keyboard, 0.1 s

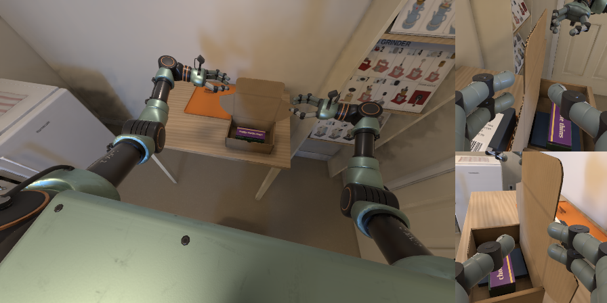R 281 436 497, -86 22 47, 45 -12 88, 31, tips 0 -25 146, 12 24 147, -12 24 147. L -9 402 592, 96 28 0, -1 1 -100, 32, tips 0 25 145, 12 -24 146, -12 -24 146. Base. Head 12 58. Camera 685, 0 85 53, 100 0 0

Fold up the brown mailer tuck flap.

R> d1 r10 w14 k1 q1 L> r1 w5 i1 l1
